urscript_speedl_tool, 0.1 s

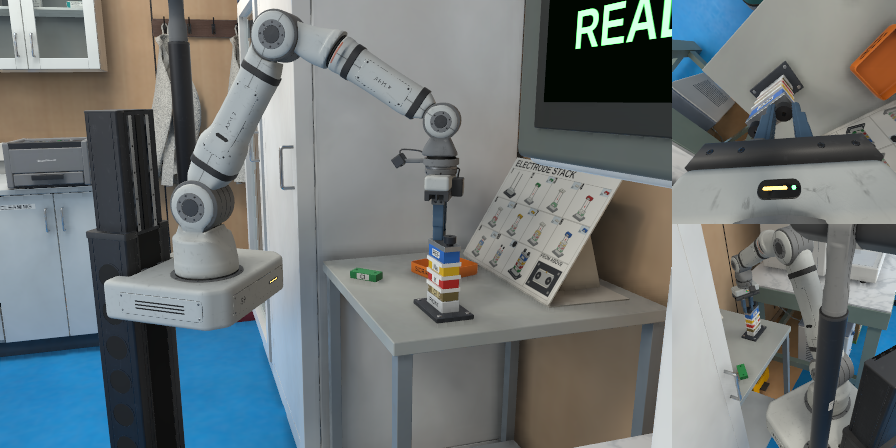R 206 270 1147, 0 100 -1, 31 1 95, 22. Base. Camera 430, 0 21 98, 100 2 0

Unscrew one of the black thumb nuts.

speedl(in_tool([0.000, 0.000, 0.000, -0.01, -0.01, -1.99]), a=5)
rq_move(224)
set_base([0.000, 0.000, 0.00])
